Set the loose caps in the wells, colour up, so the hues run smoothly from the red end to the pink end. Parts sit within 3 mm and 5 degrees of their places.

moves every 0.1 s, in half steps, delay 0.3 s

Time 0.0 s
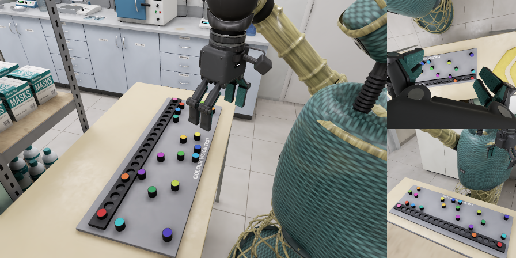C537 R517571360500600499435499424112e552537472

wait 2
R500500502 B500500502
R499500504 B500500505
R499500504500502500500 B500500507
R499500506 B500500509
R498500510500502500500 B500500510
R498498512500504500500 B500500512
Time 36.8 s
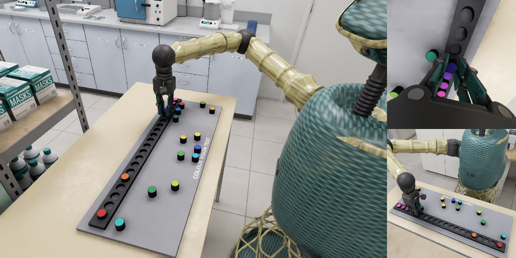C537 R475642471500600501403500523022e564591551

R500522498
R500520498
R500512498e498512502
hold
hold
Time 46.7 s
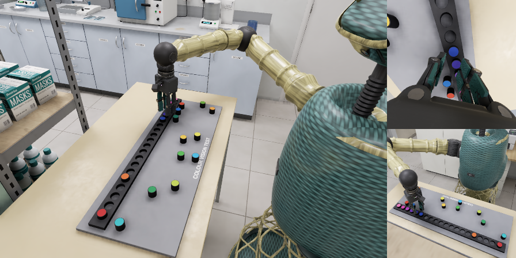C537 R478639468500600500431500573035e564587550

R520500524500538500500
R518500522500538500500
R517500519500538500500
R513502517500538498500
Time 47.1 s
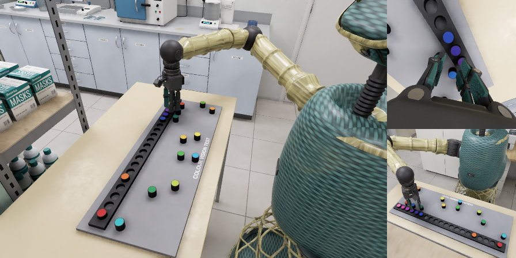C537 R482638474500600500452500588035e571587554

R512502514500538500500
R510504512500538500500
R510504510500538500500e511508506
R507506507500536500500
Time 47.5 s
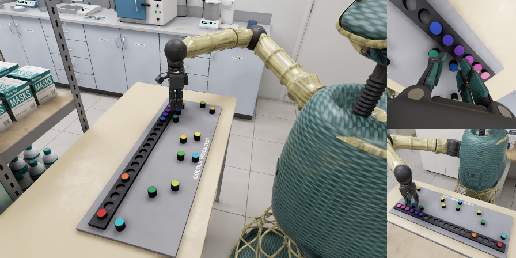C537 R486639479500600500483500599035e577587556

R503506505500536500500
R502504500500534500500
R500502498500520500500
hold
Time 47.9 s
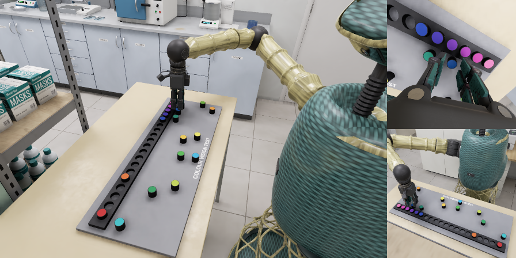C537 R488640481500600500511500599035e580588557

hold
hold
R502512500
R502526502
R500528502
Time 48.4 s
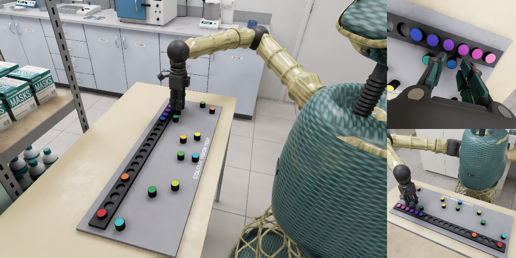C537 R488641481500600500523500597035e580587557

R500520500500502500464
R500510498
hold
hold
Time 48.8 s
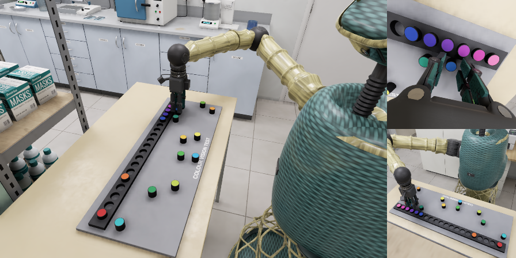C537 R488645482500600500523500597035e581589558

R500494500
R500488500500496500500
R500480498500484500500
R499478496500472500500
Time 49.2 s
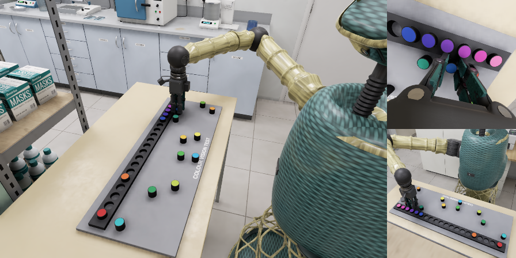C537 R488646481500600500524500597023e580589558

R497474493500464500500
R494472489500462500500e487496494
R488472479502462500500e476494489
R481478470502464498500e464490483
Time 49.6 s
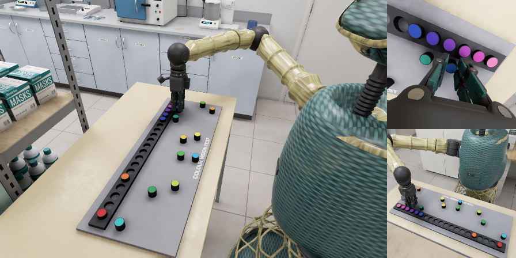C537 R488643481500600500513500599023e580588558

R475484459500462498500
R474492454500462500500
R472496454500462502500
R472500454500462500500
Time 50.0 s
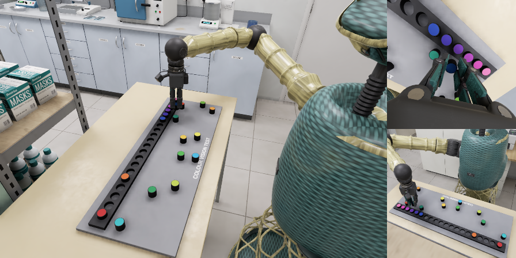C537 R486637477500600500485500599023e576586555

R472500454500460500500
R474500456500460500500
R477500461500462500500e461506481
R480504466500462500500
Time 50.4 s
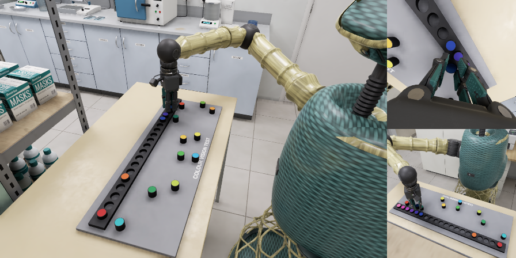C537 R480636468500600500457500590023e566584550

R481508470500462500500
R485510473500462502500
R488512479500462502500
R491514484500462500500
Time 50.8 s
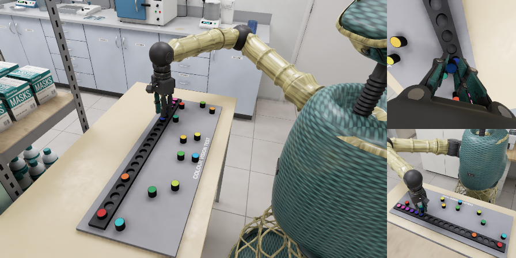C537 R475636460501600501435500576023e557585545

R494516489500462500500
R497514493500464500500
R500510498500464500500e496518501
R500508500500466500500
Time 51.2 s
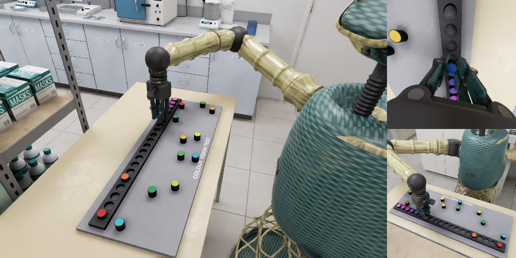C537 R472639455500600501414500551023e552586542

R500506500500480500500
R500500500500494500500
hold
hold
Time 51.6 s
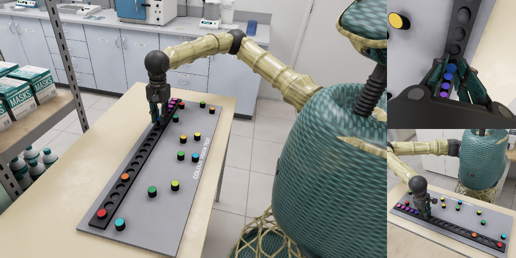C537 R471642454500600501404500529023e551589542

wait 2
R500508500
R500518500
R500524500
R500520500
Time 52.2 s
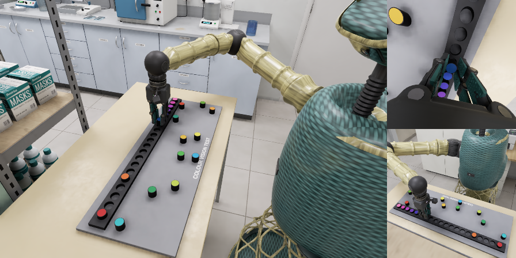C537 R471642454500600500403500524023e551590543

R500512500
hold
hold
R500504500500500498513
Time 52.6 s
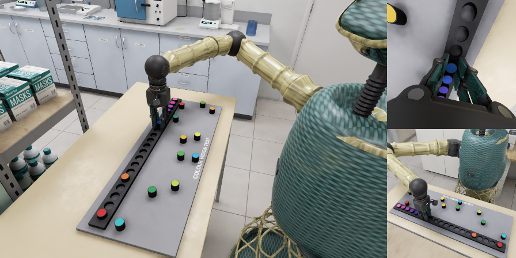C537 R471646454500600500403500524023e551591543

hold
hold
hold
R500492498
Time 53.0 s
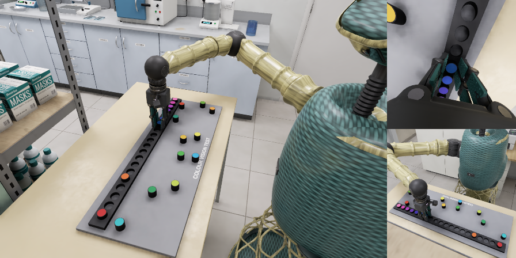C537 R471647454501600501403501524034e551591543

R500482498
R505470493
R514460480
R530464461
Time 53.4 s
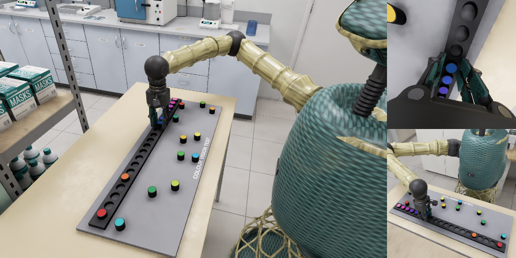C537 R471646454501600501403500524036e551591543

R546480441e490488490
R556494427e483490485
R559500422e477488480
R562500420e476486477
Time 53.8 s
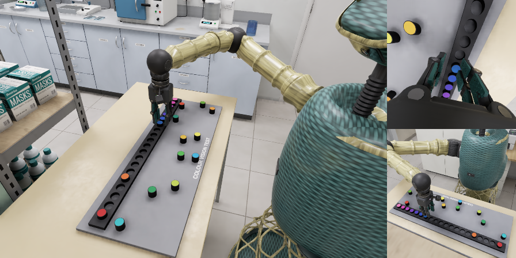C537 R474639450500600501403500524036e551587541

R564500418e473484473
R562500420e469480468
R559500422e466484465
R554502429
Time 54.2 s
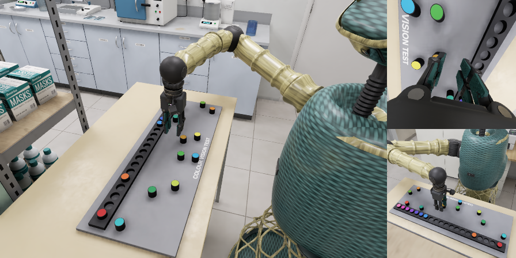C537 R489638432500600501403500524036e546584537

R548502438
R540502448
R532504457
R524508468
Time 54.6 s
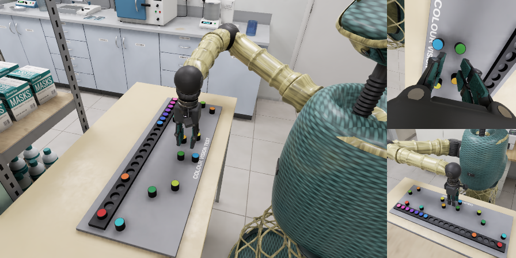C537 R501639416500600501403500524036e539580530

R513510482
R508508491
hold
hold
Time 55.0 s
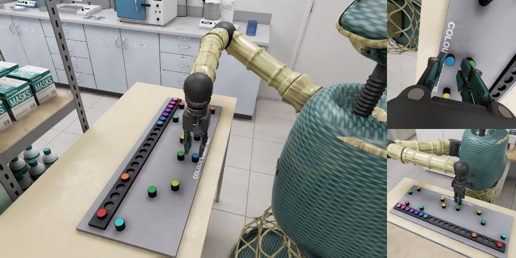C537 R508640407500600501403500524036e535577524

hold
R498514500
R498528498
R500530498e492520501
R500522500500498500464e494518501
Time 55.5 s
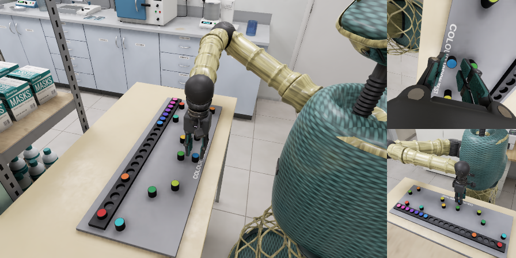C537 R508640407500600500403500524036e534577523

Re498510502
hold
hold
hold
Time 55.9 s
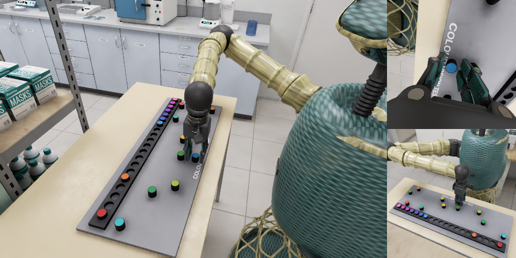C537 R508646407500600500403500523035e533581523

hold
R500484500
R498468502
R485458514
R470456529
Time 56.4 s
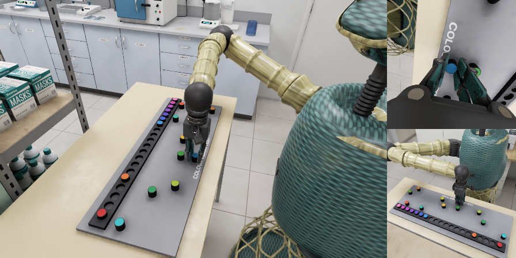C537 R508646407500600500403500523023e533581524

R450468552e527506529
R432484569
R423498577
R420500579
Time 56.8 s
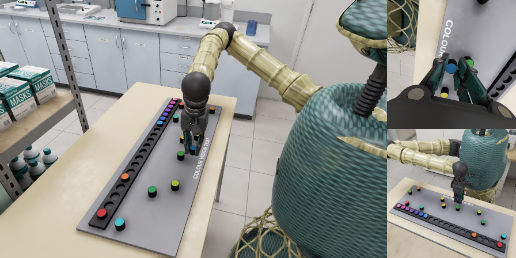C537 R505638410500600500403500523023e536578525

R421498577e522520526
R423498575e516522521
R430502570
R440506560
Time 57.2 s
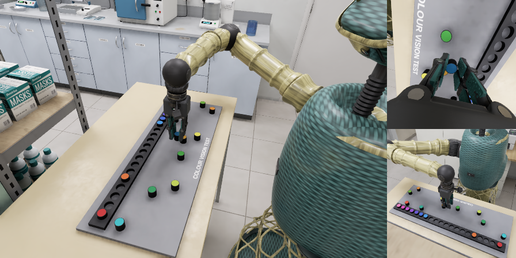C537 R489636426501600500403501523023e542581533

R453514546
R465522534
R480524519
R493522507
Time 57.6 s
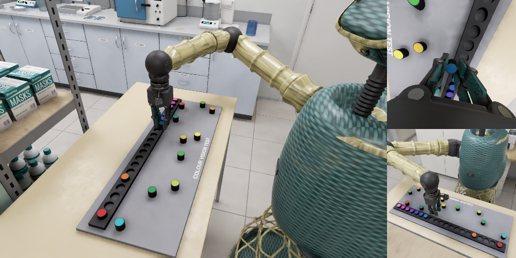C537 R474637441501600500403501523023e545585537

R498512500
hold
R500500498
hold
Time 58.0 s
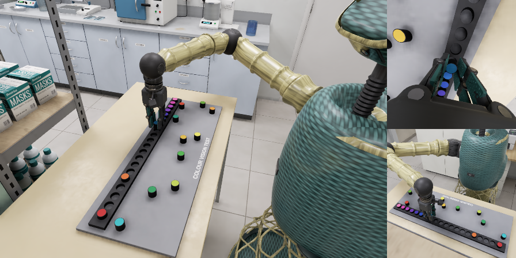C537 R469642446501600500403501523023e545588537

hold
R500508500
R500518500
R500522500
R500520498
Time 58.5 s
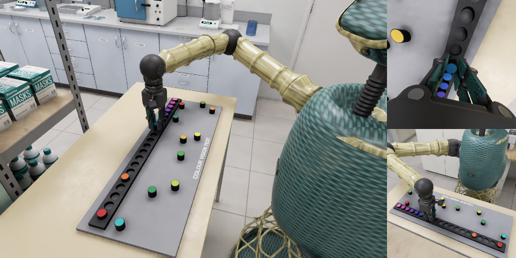C537 R469642446501600501403501523023e545588537

hold
R500504498
Re500508502
hold
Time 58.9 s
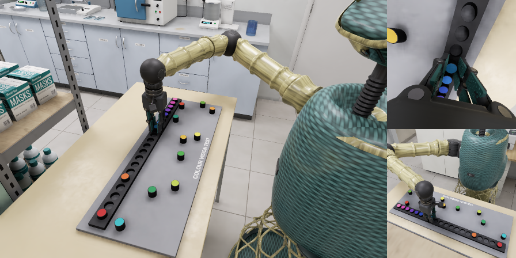C537 R469646446501600501403501523023e545590538

hold
R500500500500500500513
hold
hold
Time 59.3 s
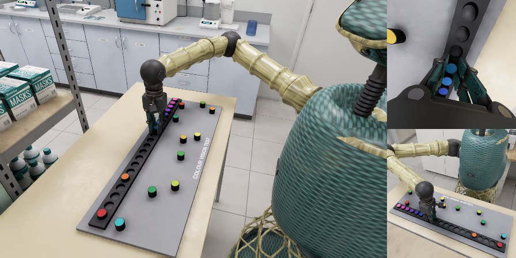C537 R469647446501600501403500523023e545591538

hold
R500498498
R500486498
R501472494
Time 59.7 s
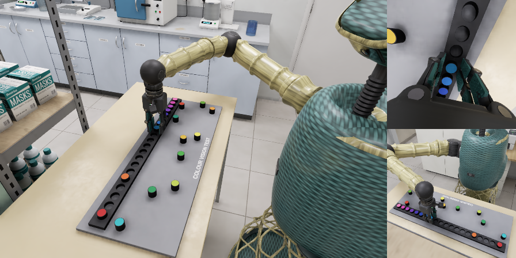C537 R469647446501600500403501523036e545591538

R498460477
R496460455
R492474425
R490490402e440490442
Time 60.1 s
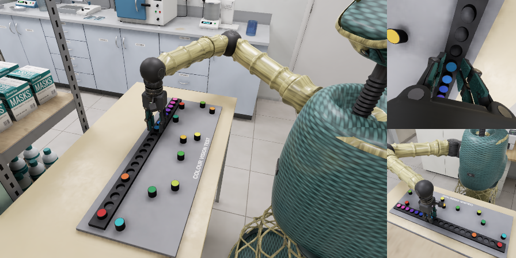C537 R469644445501600500403501523036e545589538

R488500392
R488502388
R490500388500500502500
R491500386e440490418
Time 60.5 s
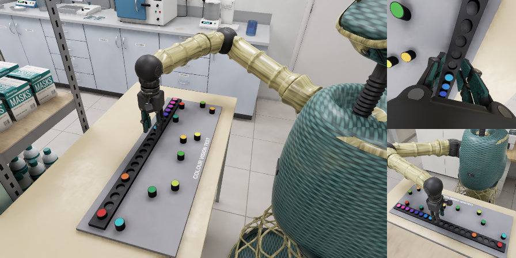C537 R468638431501600500403501523036e536585528

R488500388e442496416
R488502390e447496415
R488502390e451490412
R488500388e454492408
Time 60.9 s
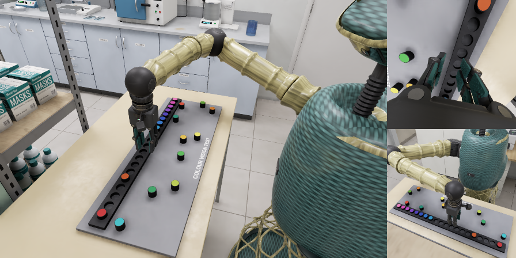C537 R465638406500600501403500523036e522582511

R488500388e457496404
R490502388e461498403
R490502390e465498402
R489500394500500502500e471496403
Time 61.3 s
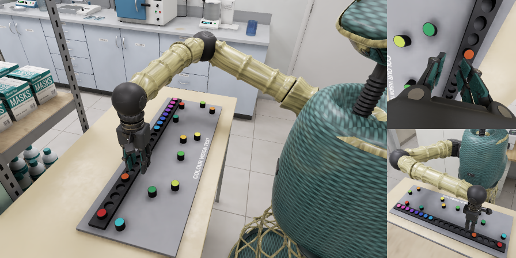C537 R463638382501600500403500523036e511580491

R489500404e476500410
R491500415
R492502431
R494504446
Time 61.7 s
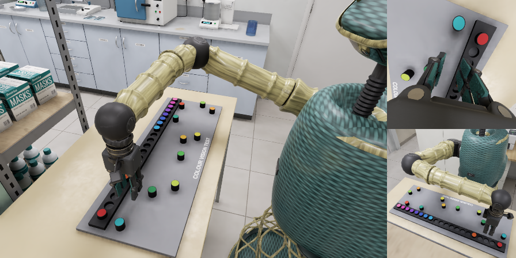C537 R460639359501600501403501523036e504579470

R494508464
R498510479
R499506492
R500502498
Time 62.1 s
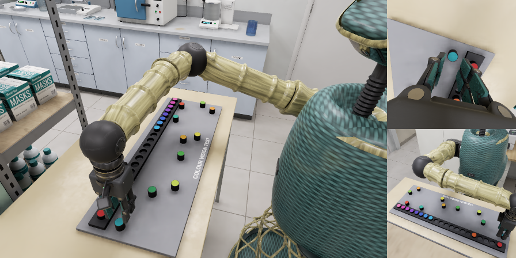C537 R459639343501600501403500523036e501580455

hold
hold
R500500500
hold
R500500502
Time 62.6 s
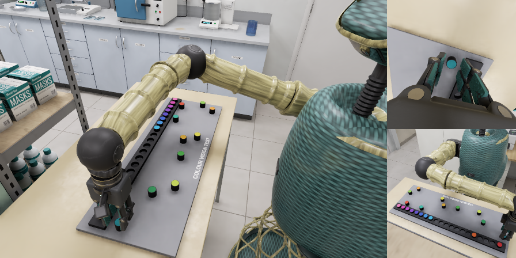C537 R458641340500600500403500523036e500581452

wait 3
R500514500
R500528500
R500530500
R500520500500500500464
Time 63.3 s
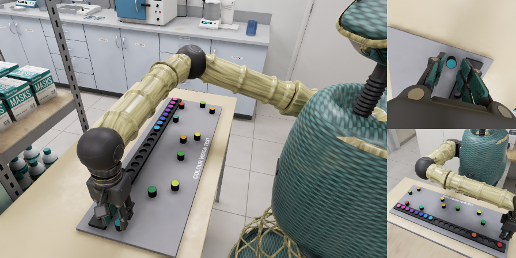C537 R458641340500600500403500523036e500581452

R500508500
hold
hold
hold
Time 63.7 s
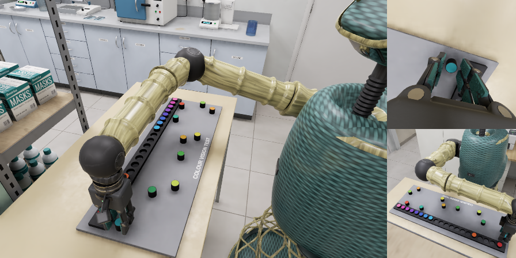C537 R458646340500600500403500523035e500583452

hold
R502486500
R502472502
R503458517
R503456537
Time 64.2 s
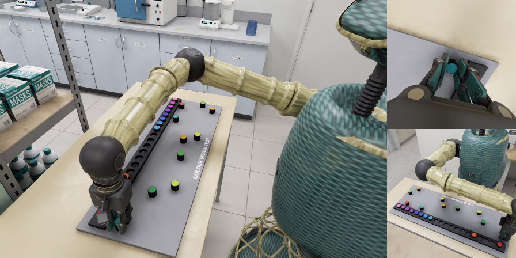C537 R458646340500600500403500523022e500583452

R506468566
R510484589
R509494603e521504595
R510496608e524508598
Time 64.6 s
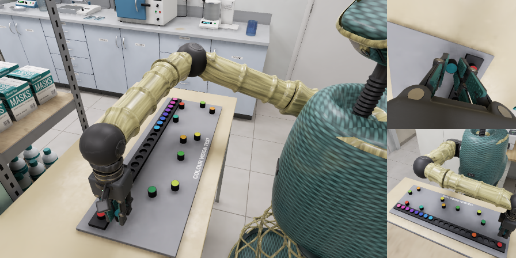C537 R459640343500600500403500523022e501579456

R511498606
R511500606
R510500608
R510498608
